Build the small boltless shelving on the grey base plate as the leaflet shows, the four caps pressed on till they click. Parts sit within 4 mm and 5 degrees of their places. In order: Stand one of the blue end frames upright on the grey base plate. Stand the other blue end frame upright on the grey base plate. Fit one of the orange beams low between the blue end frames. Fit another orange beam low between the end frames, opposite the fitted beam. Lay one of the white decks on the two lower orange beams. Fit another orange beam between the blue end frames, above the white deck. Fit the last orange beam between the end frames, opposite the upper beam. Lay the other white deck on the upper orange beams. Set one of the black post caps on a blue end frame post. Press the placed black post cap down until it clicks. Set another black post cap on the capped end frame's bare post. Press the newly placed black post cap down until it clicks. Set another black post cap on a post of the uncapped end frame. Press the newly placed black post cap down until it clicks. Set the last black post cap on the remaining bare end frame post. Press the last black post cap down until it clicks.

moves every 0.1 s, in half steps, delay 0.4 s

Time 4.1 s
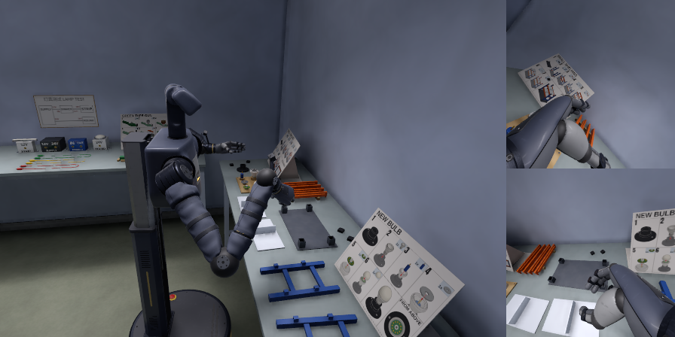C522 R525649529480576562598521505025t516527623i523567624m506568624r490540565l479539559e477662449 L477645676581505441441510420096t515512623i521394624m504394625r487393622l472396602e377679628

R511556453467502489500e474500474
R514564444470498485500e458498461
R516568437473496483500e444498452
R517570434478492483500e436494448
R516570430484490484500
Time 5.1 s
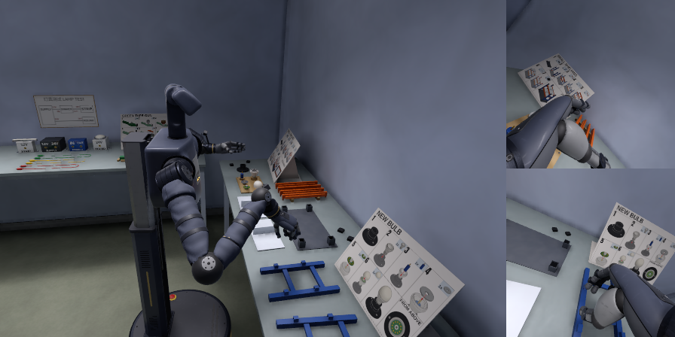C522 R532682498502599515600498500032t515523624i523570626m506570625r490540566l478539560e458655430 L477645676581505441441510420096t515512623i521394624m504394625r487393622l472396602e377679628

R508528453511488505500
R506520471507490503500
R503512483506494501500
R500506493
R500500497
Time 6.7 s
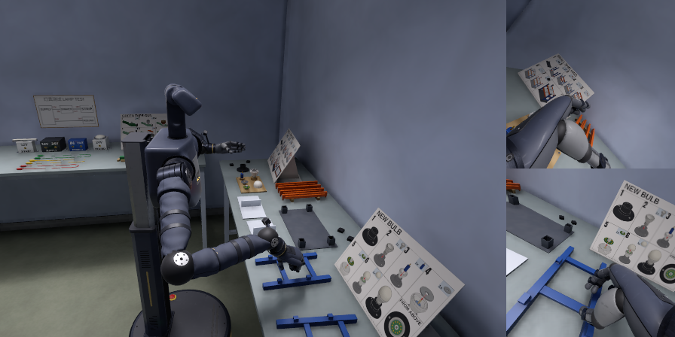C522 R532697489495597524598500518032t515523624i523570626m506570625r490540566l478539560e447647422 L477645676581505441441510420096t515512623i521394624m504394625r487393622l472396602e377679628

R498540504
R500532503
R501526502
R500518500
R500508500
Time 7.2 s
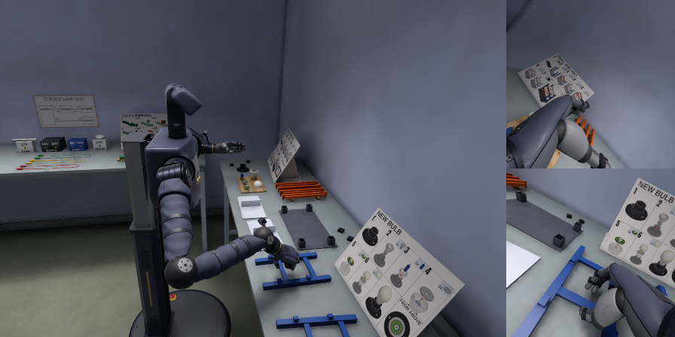C522 R530706493495597524598500519032t515523624i523570626m506570625r490540566l478539560e446654425 L477645676581505441441510420096t515512623i521394624m504394625r487393622l472396602e377679628

R497506500
Rm500502501
hold
hold
R497502500
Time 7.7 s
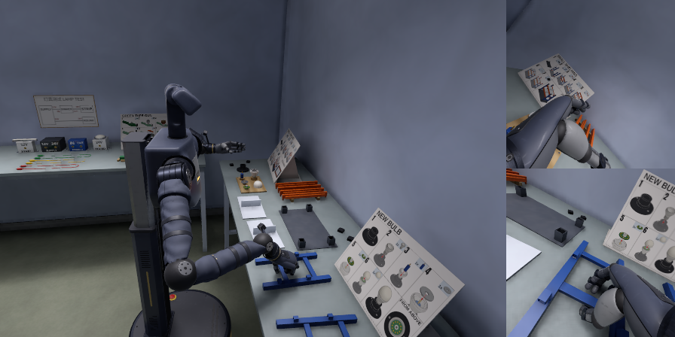C522 R530709494496597524598499519032t515523624i523570626m506569624r490540566l478539560e446656426 L476645676581505441441510420096t515512623i521394624m504394625r487393622l472396602e377679628

R497500500m501502502
hold
hold
Rm500502501
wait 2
Rt500505500i500494500m500495500
Rm500494500
Rt500505500i500494500
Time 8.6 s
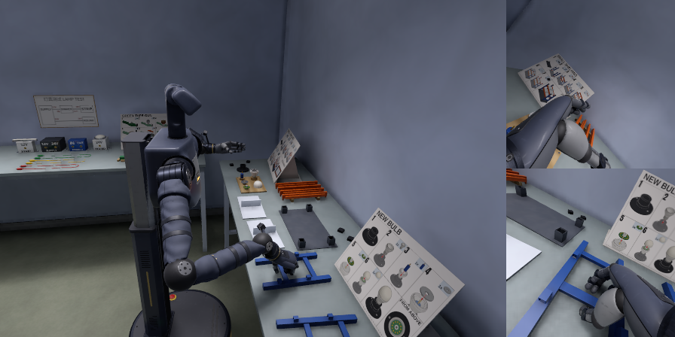C522 R530709493496597524598500519032t515523624i523570626m507570626r490540566l478539560e446656426 L476645676581505441441510420096t515512623i521394624m504394625r487393622l472396602e377679628

Rt500505500i500493500m500494500
Rt500504500i500494500m500494500
Rt500504500i500493500m500494500
Rt500499500m500494500
Rt500502499i500497499m500499499
Rt501517495i498491497m499493497r500500498l500500499
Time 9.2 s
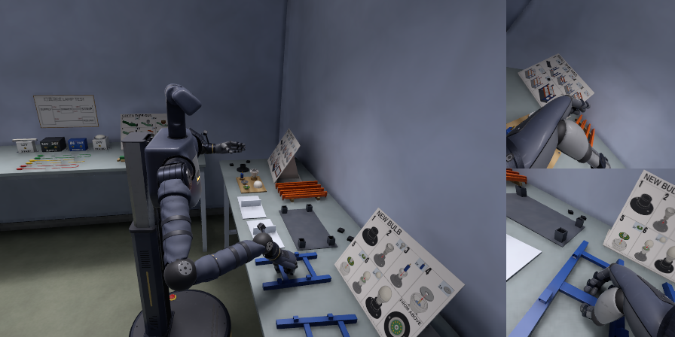C522 R530709494496597524598500519016t515530625i524560626m507561626r490540566l478539560e446656426 L476645676581505441441510420096t515512623i521394624m504394625r487393622l472396602e377679628

Rt503532487i497485493m499488493r500500497l501500497
Rt505540481i496480491m498483491
Rr500500497
Rr500500497l501500498
Ri498479491l501500498
Rr500500497l500500498
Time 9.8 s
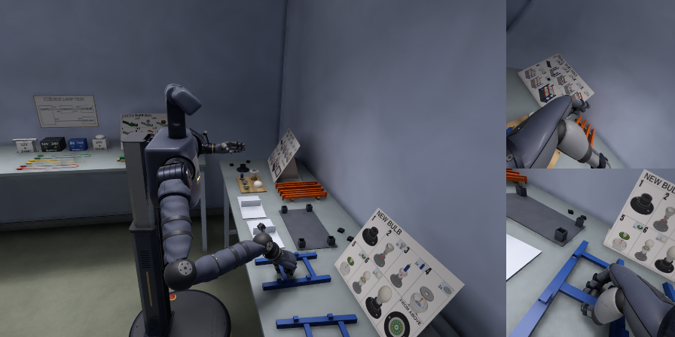C522 R530709494496597524598500519012t515531624i523558626m506559625r490540564l479539557e446656426 L476645676581505441441510420096t515512623i521394624m504394625r487393622l472396602e377679628

Rl500500498
R502502499500502500500
Rt508537482i504478491r500501497l500501498
R500502500
hold
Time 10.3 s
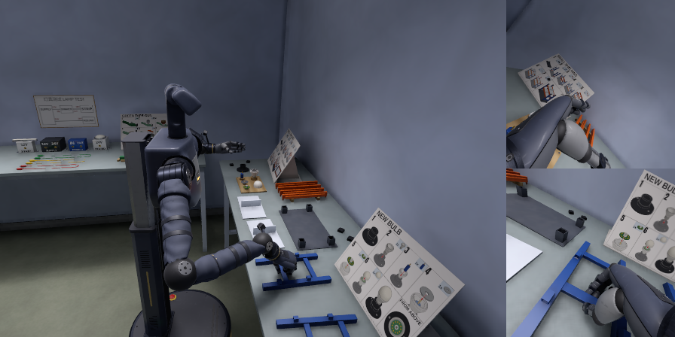C522 R530709494496597524598500519012t512532624i516558625m501558624r490540560l479539555e446656426 L476645676581505441441510420096t515512623i521394624m504394625r487393622l472396602e377679628

Rt507537482i504478490r499501499l500501499
Rl502498502
hold
hold
hold
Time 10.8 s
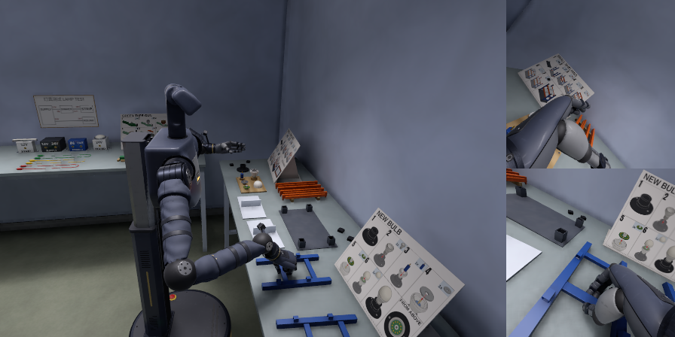C522 R530709494496597524598499519012t512532624i516558625m501558624r490541557l479541552e446656426 L476645676581505441441510420096t515512623i521394624m504394625r487393622l472396602e377679628

hold
hold
hold
hold
hold
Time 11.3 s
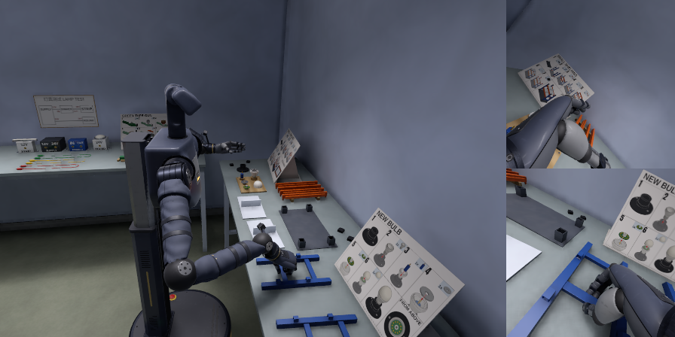C522 R530709494496597524598500519012t512532624i516558625m501558624r490542557l480538554e446656426 L476645676581505441441510420096t515512623i521394624m504394625r487393622l472396602e377679628

hold
R500484500
R500462500
R501442502499500498500
R500432500
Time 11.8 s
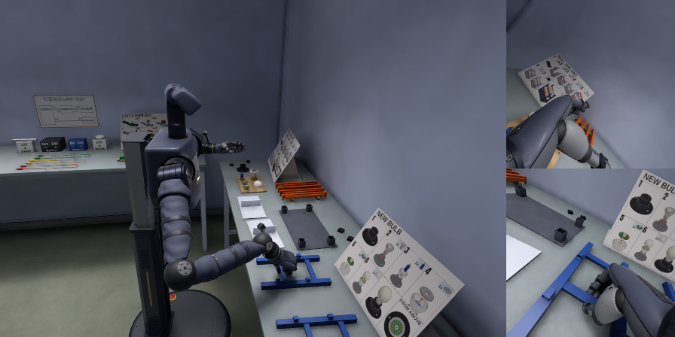C522 R530709494496597524598500519011t512532624i516558625m501558624r490542557l480538554e446656426 L476645676581505441441510420096t515512623i521394624m504394625r487393622l472396602e377679628

R498436501
R500446500499500498500
R501462502
R501476502
R500488500
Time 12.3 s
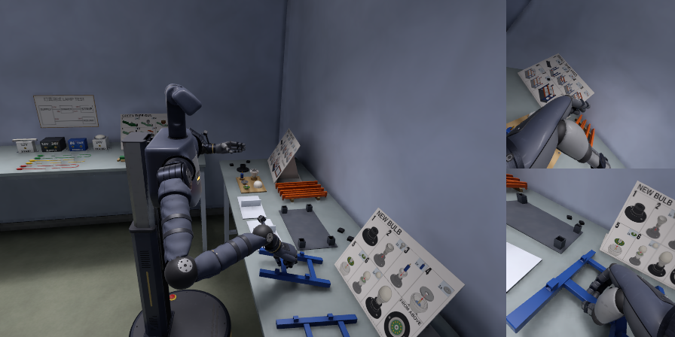C522 R530697493496597523598500519010t517534623i515562626m501557624r490542557l480538554e448650423 L477645676581505441441510420096t515512623i521394624m504394625r487393622l472396602e377679628

hold
hold
hold
hold
R500484503505502504500
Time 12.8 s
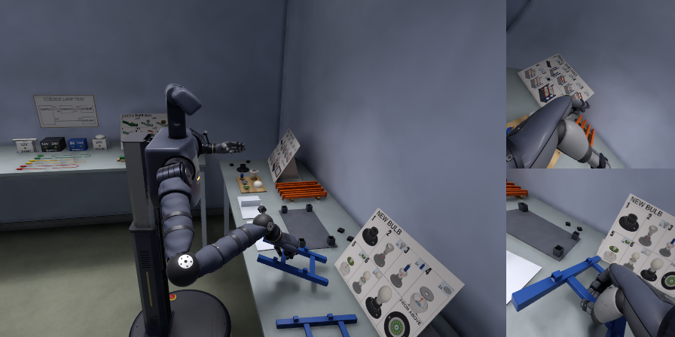C522 R530690494496597523598500519009t519535623i515562626m501556624r490542557l480538554e449648422 L477645676581505441441510420096t515512623i521394624m504394625r487393622l472396602e377679628

R500470503510502507500
R501454504515504514500
R500442507520504520500
R499434508525504524500
R499432508525506524500
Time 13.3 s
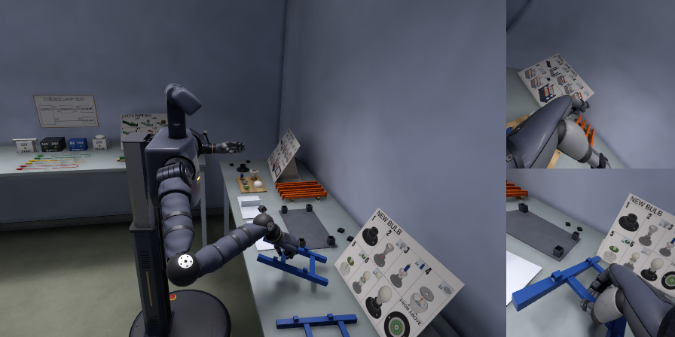C522 R530687494493596527598502518009t519535623i515562626m501556624r490542557l480538554e450647422 L477645676581505441441510420096t515512623i521394624m504394625r487393622l472396602e377679628

R500434510525506524500
R502436513525506524500
R504440519523508525500
R506442525523510525500
R506448535521510527500
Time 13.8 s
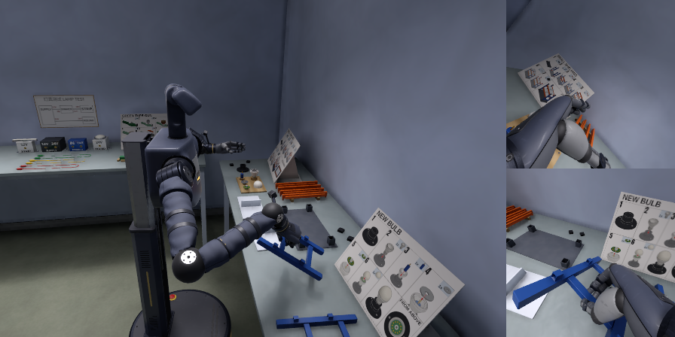C522 R529671497476586545597519515009t519535623i515563626m501556624r490542557l480538554e455644423 L477645676581505441441510420096t515512623i521394624m504394625r487393622l472396602e377679628

R508454546520510528500
R512464558520512528500
R516472567517514527500
R520480579513516528500e558522554
R523486591511518529500
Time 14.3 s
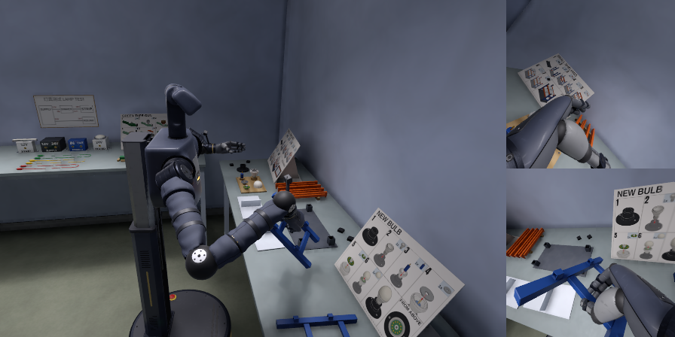C522 R530655505461566565591540514009t520536623i515563626m501556624r490542557l480538554e466646428 L477645676581505441441510420096t515512623i521394624m504394625r487393622l472396602e377679628

R522490597511518529500
R522490597510518527500
R521490598510518527500
R522490597511520529500
R522492597511520529500
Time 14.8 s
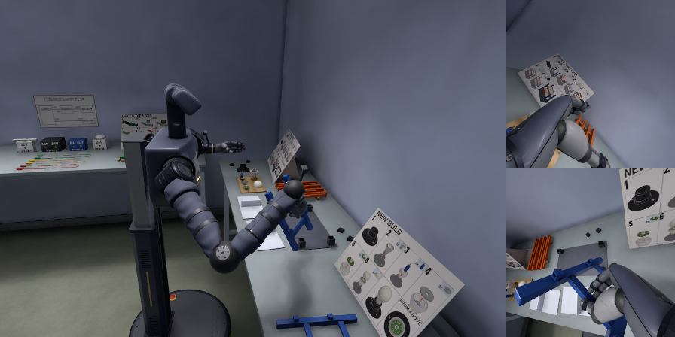C522 R535648530457542580576564508009t520536623i515563626m501556624r490542557l480538554e482651444 L477645676581505441441510420096t515512623i521394624m504394625r487393622l472396602e377679628

R522492597508518529500
R522492600508520529500
R525494600509522526500
R526496599507524524500e524504579
R528498598505528521500e521500581
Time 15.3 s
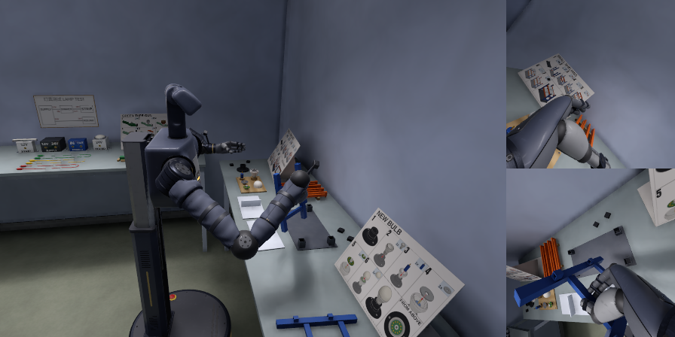C522 R542646557462522590556583503009t519536623i515563626m501556624r490542557l480538554e494652463 L477645676581505441441510420096t515512623i521394624m504394625r487393622l472396602e377679628

R530502597503530518500
R533504594502532516500
R535508593500532514500
R533512592499532513500
R529516578499528508500
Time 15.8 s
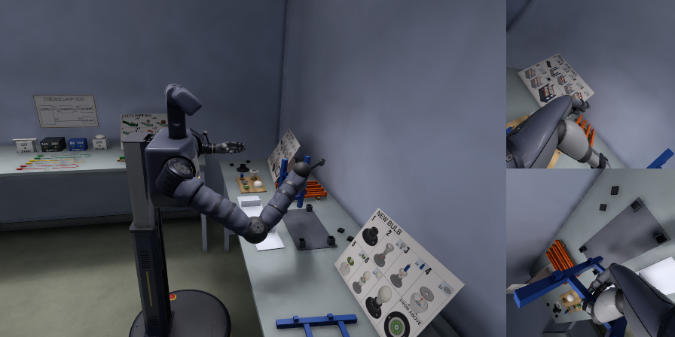C522 R549645583479511597538593498009t519536623i515563626m501556624r490542557l480538554e501652485 L477645676581505441441510420096t515512623i521394624m504394625r487393622l472396602e377679628

R522520558499522506500
R514526534499514506500e503488525
R508532514500508503500e506488501
R504528502e506492491
R502518499e503496490
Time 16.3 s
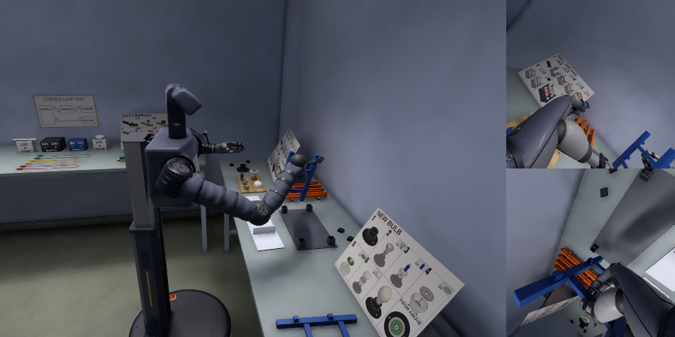C522 R559649609506510599524596489009t519536623i515563626m501557624r490542557l480538554e503647505 L477645676581505441441510420096t515512623i521394624m504394625r487393622l472396602e377679628

R499508498
hold
hold
hold
hold
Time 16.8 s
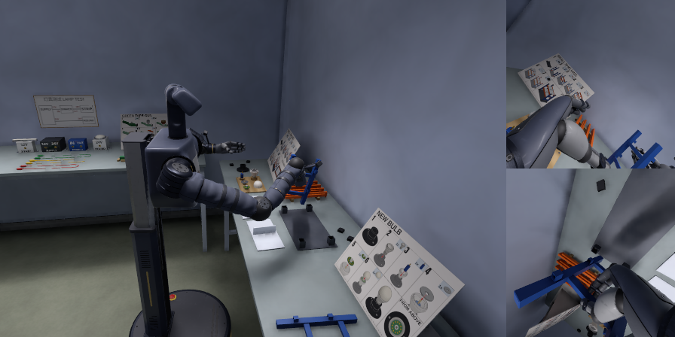C522 R561656611510510599522597488009t519536623i515563626m501556624r490542557l480538554e504646504 L477645676581505441441510420096t515512623i521394624m504394625r487393622l472396602e377679628

hold
hold
R499498498501500502500
hold
hold
hold
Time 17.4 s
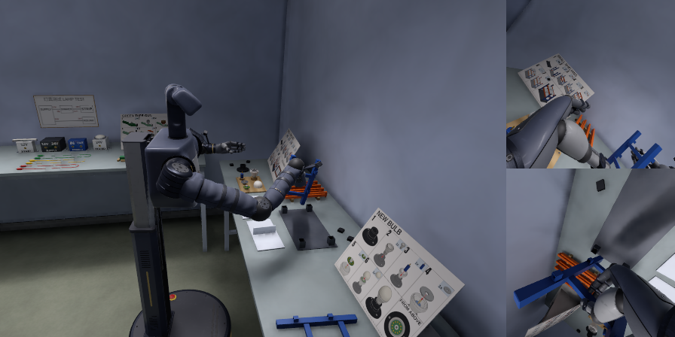C522 R561656611510511599522597487009t519536623i515563626m501556624r490542557l480538554e504646504 L477645676581505441441510420096t515512623i521394624m504394625r487393622l472396602e377679628

R497498500498500494500
R497500500499502488500
R497500500498502487500
R497502500498502487500
R498502501500502486500
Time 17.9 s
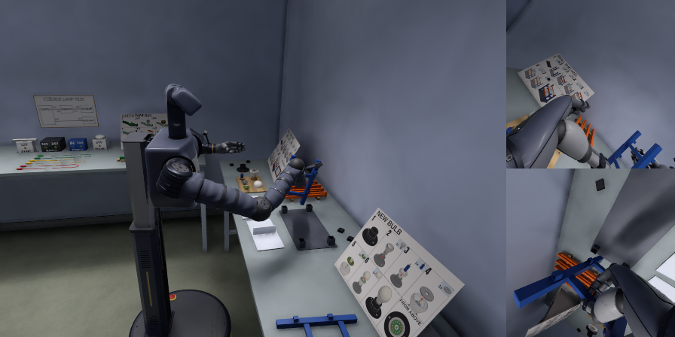C522 R560656611510511599524596487009t519536623i515563626m501556624r490542557l480538554e504646504 L477645676581505441441510420096t515512623i521394624m504394625r487393622l472396602e377679628

R498504501500502486500
R499500498500502486500
R497500500498502487500
R497500500500500490500
R498500501501500494500
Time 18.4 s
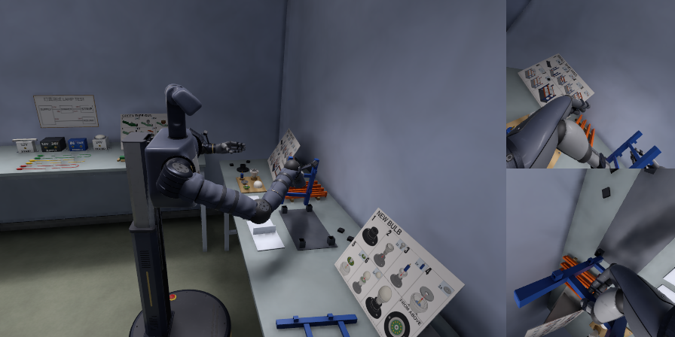C522 R560657611514510599537592485009t519536623i515563626m501556624r490542557l480538554e504648502 L477645676581505441441510420096t515512623i521394624m504394625r487393622l472396602e377679628

hold
R498496501499500498500
hold
hold
hold
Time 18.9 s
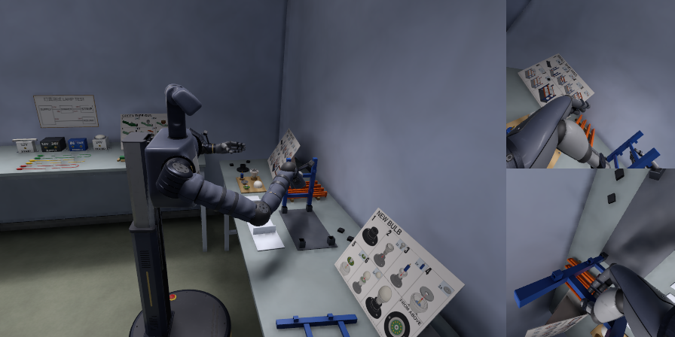C522 R560658611515510598543589485009t519536623i515563626m501556624r490542557l480538554e503649501 L477645676581505441441510420096t515512623i521394624m504394625r487393622l472396602e377679628

R499506498
R500514497500502497500
R500516497
R500512500
hold
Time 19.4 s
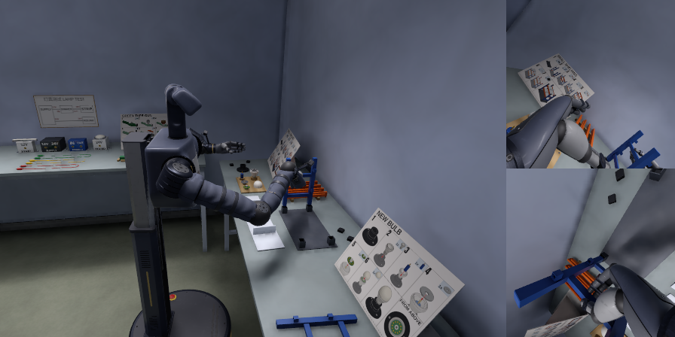C522 R560658611515510598544589484009t520536623i515563626m501556624r490542557l480538554e503649501 L477645676581505441441510420096t515512623i521394624m504394625r487393622l472396602e377679628

hold
hold
R499498498
hold
hold
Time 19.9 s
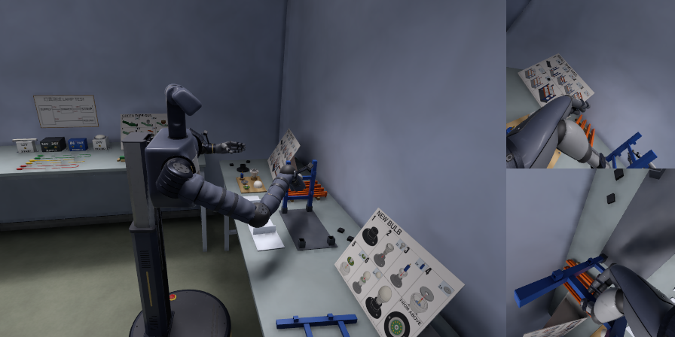C522 R560661611516510598544588484009t520536623i515563626m501556624r490542557l480538554e502651501 L477645676581505441441510420096t515512623i521394624m504394625r487393622l472396602e377679628

R499508498
R499518498
R500524500
R500522500
R497516500
R497508500
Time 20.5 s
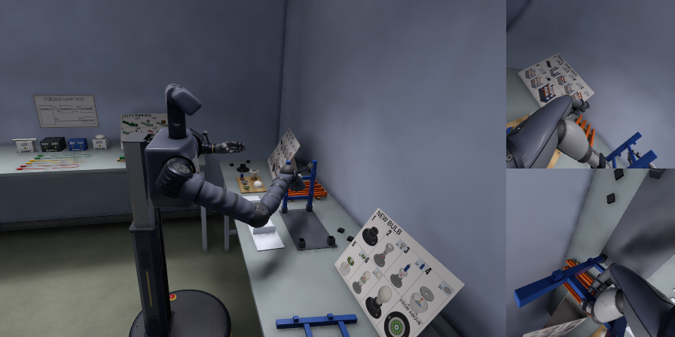C522 R560662611516510598544588484009t519536623i515563626m501556624r490542557l480538554e502652500 L477645676581505441441510420096t515512623i521394624m504394625r487393622l472396602e377679628

R500504500
R500500500
hold
hold
hold
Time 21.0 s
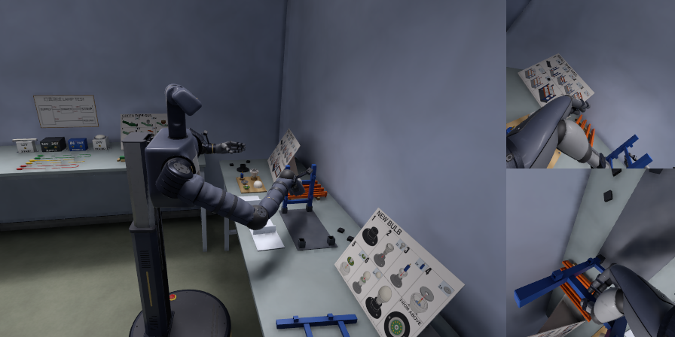C522 R560667611516510598544588484009t520536623i515563626m501556624r490542557l480538554e501653501 L477645676581505441441510420096t515512623i521394624m504394625r487393622l472396602e377679628

R499498498t499518493i502486496m502492496l500500501
Rt499500500i500499500m500499500l500500501
Rt500499500i500501500m500501500l501500500
Rt500497500i499502500m500502500l501500500
Rt500497499i499503499m499503499
Rt499491500i501506499m500508500r500500502l500500501
Rt497491501i504506499m503511500r500500504l500500503
Ri506504499m505509500r500499503
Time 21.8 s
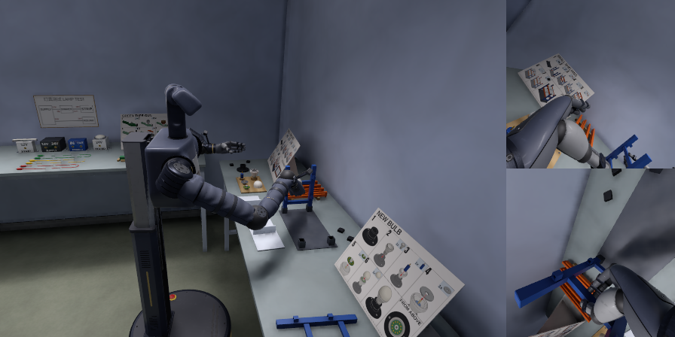C522 R560667611516510598544588484015t519533623i515567627m500560625r490542557l479538554e501653501 L477645676581505441441510420096t515512623i521394624m504394625r487393622l472396602e377679628

Rt497496501i506500499m503504500r501497504
Ri504499500m503501501r500498504l500500502
Ri503498500r500499503
Rm502500500r500500502
R497500490i502499500r500500502l501501501
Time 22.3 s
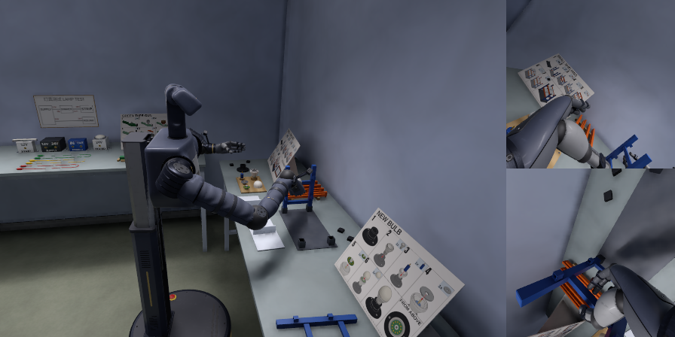C522 R560667611516510598544588484032t517524624i520572625m504570625r490541561l479538557e501653500 L477645676581505441441510420096t515512623i521394624m504394625r487393622l472396602e377679628

R494498470
R493496449507504503500r500501501l500501501
R490498431517508507500r500501501
R486500422527510510500
R485500417531512512500
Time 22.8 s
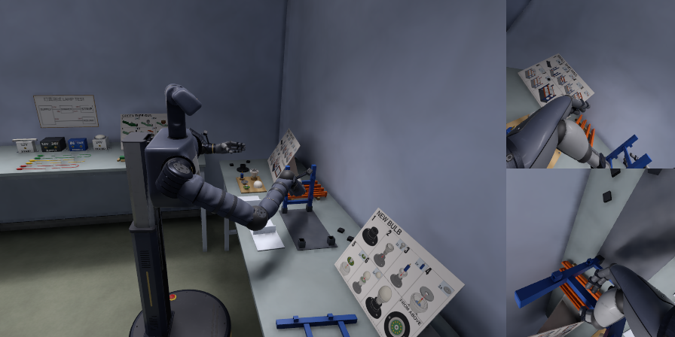C522 R559667607516509598544588484032t516523624i524570625m506570625r490539565l479539559e501654497 L477645676581505441441510420096t515512623i521394624m504394625r487393622l472396602e377679628

R486502419532514514500
R486502422532514514500
R485502424532514514500
R485502424531514512500
R487502426531514512500
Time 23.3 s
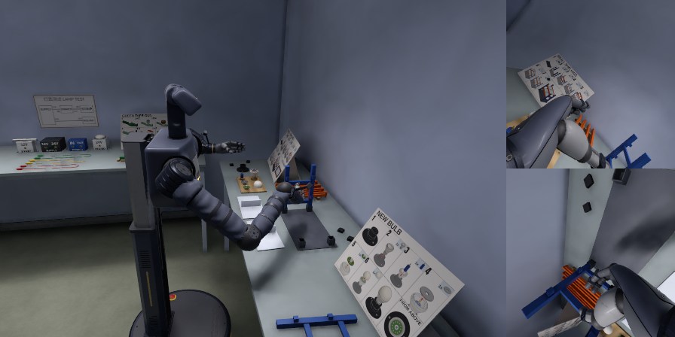C522 R557666587527489596534594501032t516523624i524570625m506570625r490540566l478539560e491664477 L477645676581505441441510420096t515512623i521394624m504394625r487393622l472396602e377679628

R487500426531514512500
R486502429532514514500
R487502430532514514500
R487502430531516512500
R488500432531516512500
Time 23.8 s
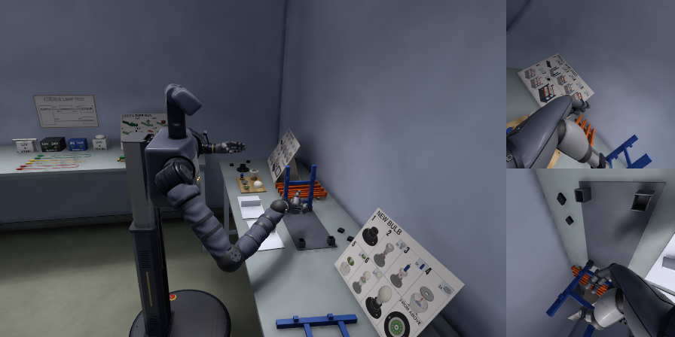C522 R553666564544465583523593528032t516523624i524570625m506570625r490540566l478539560e476672461 L477645676581505441441510420096t515512623i521394624m504394625r487393622l472396602e377679628

R488500435531516512500
R488502435531516512500
R488502438532516514500
R490502438530516515500
R490500441529516514500
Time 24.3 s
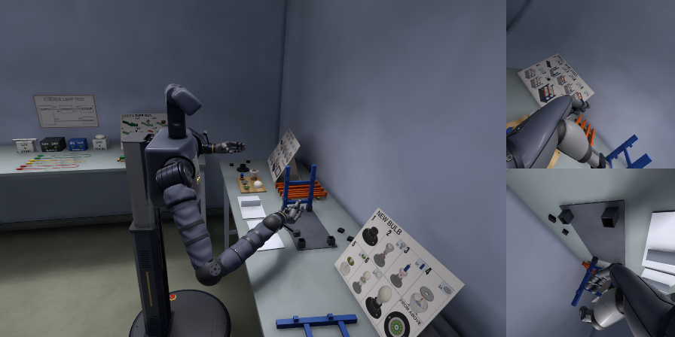C522 R550666544560450562517584552032t516523624i524570625m506570625r490540566l478539560e460675449 L477645676581505441441510420096t515512623i521394624m504394625r487393622l472396602e377679628

R491500443529518514500
R492500444529518514500
R491500445529518514500
R492500447529518514500
R491500450529518514500e462502495
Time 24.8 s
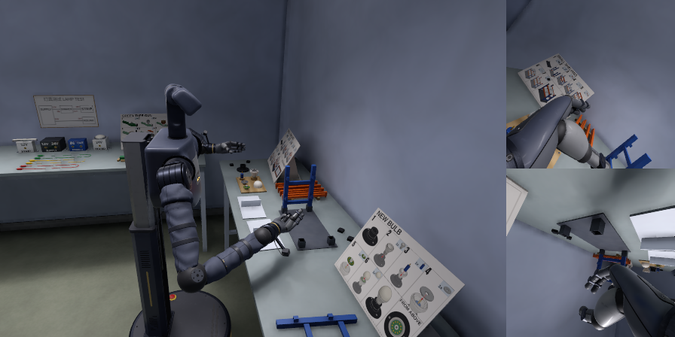C522 R548666526576445535516568571032t516523624i524570625m506570625r490540566l478539560e448674442 L477645676581505441441510420096t515512623i521394624m504394625r487393622l472396602e377679628

R491500450529518514500e478484479
R494502447528518515500e479486481
R496504449530518515500e476492487
R494502450530518515500e477490489
R492504451528520515500e477490489
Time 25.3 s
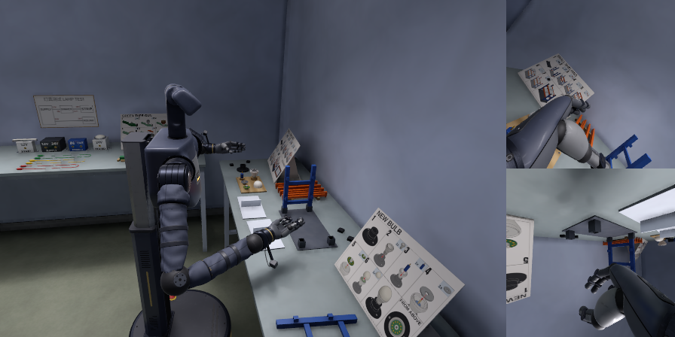C522 R547666512586449510521551583032t516523624i524570625m506570625r490540566l478539560e437674440 L476645676581505441441510420096t515512623i521394624m504394625r487393622l472396602e377679628

R494504450528520515500e480490490
R497506451528518515500
R497506451528518515500e480498497
R496508453528520515500
R496508453528520515500
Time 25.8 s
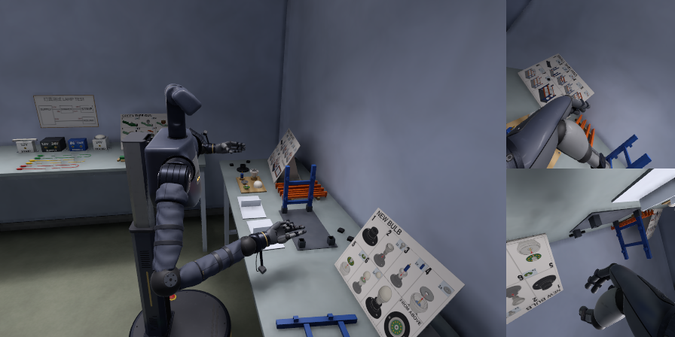C522 R545668495592466479531529591032t516523624i524570625m506570625r490540566l478539560e431671436 L476645676581505441441510420096t515512623i521394624m504394625r487393622l472396602e377679628

R496508453528520515500
R497510455528520515500
R500512456527520517500
R500512456527520517500
R500512456526520516500
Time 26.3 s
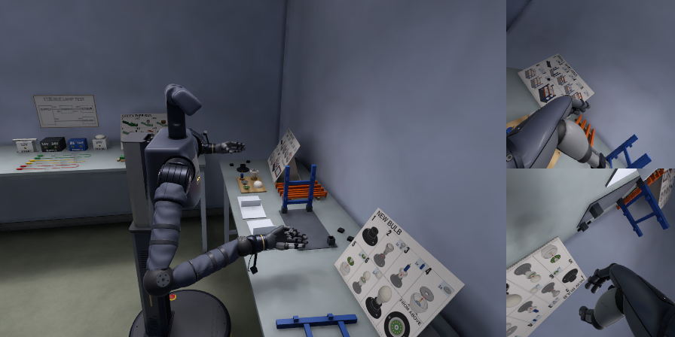C522 R544671481589488456545510589032t516523624i524570625m506570625r490540566l478539560e426670434 L477645676581505441441510420096t515512623i521394624m504394625r487393622l472396602e377679628

R500512456526520516500
R500512456526520516500
R500512456528520515500
R500514456528520515500
R502514454527520517500
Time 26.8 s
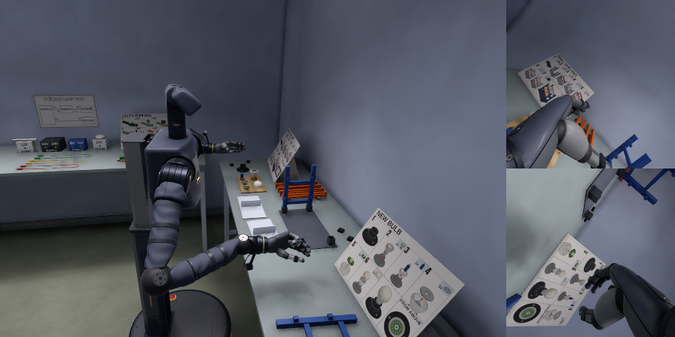C522 R544675469580512442559498581032t516523624i524570625m506570625r490540566l478539560e427666431 L477645676581505441441510420096t515512623i521394624m504394625r487393622l472396602e377679628

R504514453527518517500
R502514454526518516500
R501514453526520516500e508476484
R502514452528520515500e510474483
R504514453528520515500e511476485
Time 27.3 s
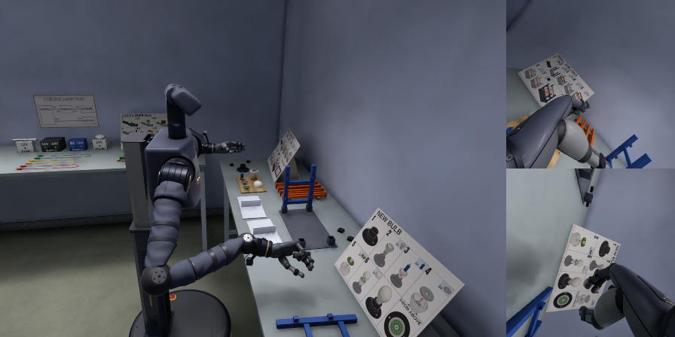C522 R544680456565540435574489567032t516523624i524570625m506570625r490540566l478539560e428662428 L477645676581505441441510420096t515512623i521394624m504394625r487393622l472396602e377679628

R504516453527518517500e512478486
R504514453527518517500e512478486
R504514453528520515500e512476486
R504514453528520515500e513478488
R504516453527518517500e513480491
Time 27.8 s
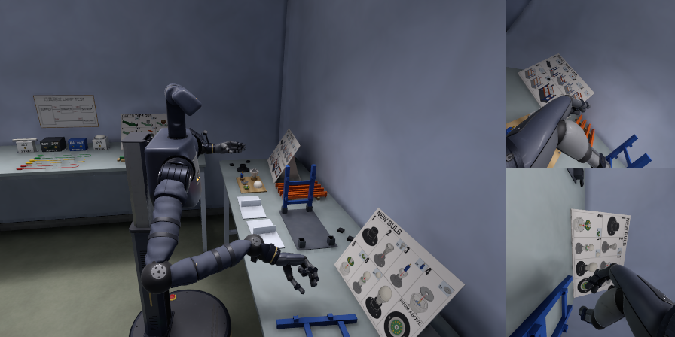C522 R544685443545565439586486548032t516523624i524570625m506570625r490540566l478539560e431656424 L477645676581505441441510420096t515512623i521394624m504394625r487393622l472396602e377679628

R505516452527518517500e516480491
R505516452528518515500
R504516453528518515500
R502516454525518514500
R504514460522516514500
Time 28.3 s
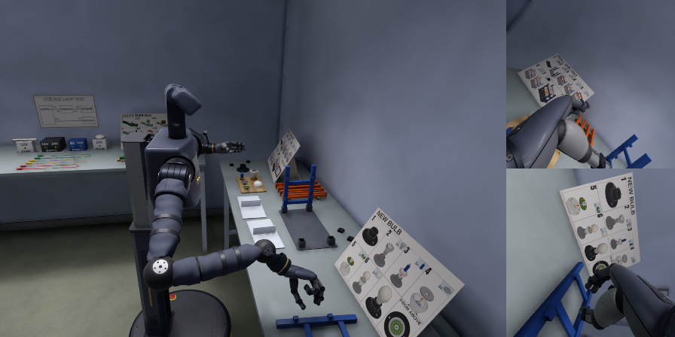C522 R544690431523585453595490528032t516523624i524570625m506570625r490540566l478539560e435650421 L477645676581505441441510420096t515512623i521394624m504394625r487393622l472396602e377679628

R502510469517512510500
R501508477512508506500
R500506486508504504500
R501502492504502502500
R500500497501502502500
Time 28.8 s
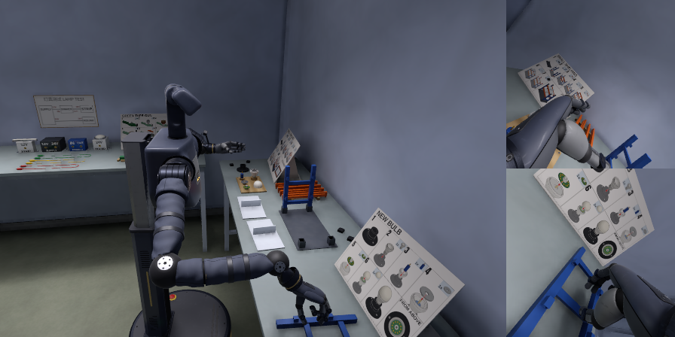C522 R544695420505596472599498511032t516523624i524570625m506570625r490540566l478539560e439647420 L477645676581505441441510420096t515512623i521394624m504394625r487393622l472396602e377679628

R500500500
hold
hold
hold
R500516497
